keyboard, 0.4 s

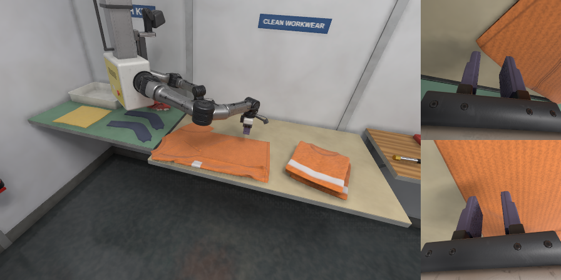R 256 649 1059, 0 100 0, -26 0 -97, 30. L -51 685 1325, 0 100 0, -16 0 -99, 30. Base. Camera 1555, 3 57 82, 100 -5 0

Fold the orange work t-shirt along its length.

R> d68 f31 w24 l1 L> d4 f10 w7 q4
